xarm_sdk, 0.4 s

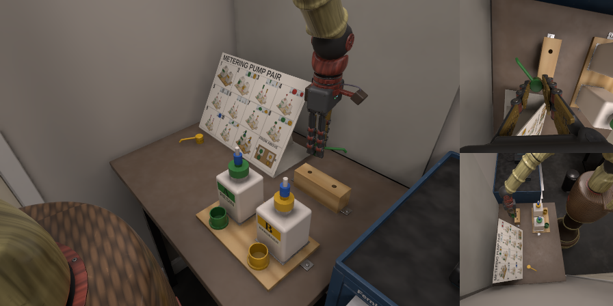R 691 234 139, 1 1 -100, -94 -35 -1, 28. Base. Camera 193 -232 610, 36 72 -59, 87 -49 -8
arm.set_servo_cartesian([690.9, 234.2, 138.6, -179.4, 0.2, -69.4])
arm.set_gripper_position(180)
base.move(0.0, 0.0, 0.0)

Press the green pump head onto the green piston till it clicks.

arm.set_servo_cartesian([639.1, 239.8, 170.9, -180.2, 0.0, -104.0])
arm.set_gripper_position(108)
base.move(0.1, 0.0, 0.0)
